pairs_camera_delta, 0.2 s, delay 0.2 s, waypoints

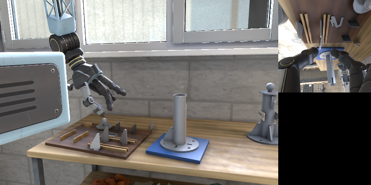R -127 56 809, 52 86 4, 37 -27 89, 31, tips 0 -28 176, 30 125 157, 0 26 178, -30 121 160. Camera 340, -2 -98 -18

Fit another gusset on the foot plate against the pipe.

position x=-31 y=+44 z=+8 rotation rx=-0.2 ry=-0.5 rz=-0.2 grip=+1 thumb thumb_x=+0 thumb_y=+0 thumb_z=-1 index index_x=+0 index_y=+0 index_z=+0 middle middle_x=+0 middle_y=+0 middle_z=+0 ring ring_x=+0 ring_y=+4 ring_z=-4
